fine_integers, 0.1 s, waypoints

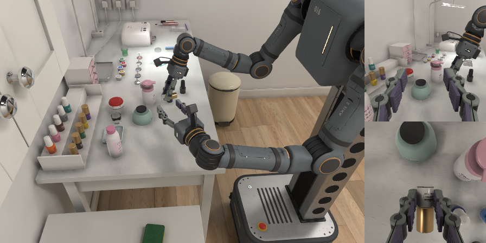R 584 -195 82, 36 17 -92, 25 -97 -8, 24. L 577 54 207, 42 -91 1, -91 -42 1, 56. Camera 594 742 746, -6 -75 -66, -100 8 1
58411,-19498,8232,-29352,-3442,-5788,2417,57677,5449,20699,15185,-9618,15227,5628

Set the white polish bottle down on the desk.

58379,-20284,11590,-27810,1139,-4416,0,57729,5410,20641,15168,-9622,15194,5629
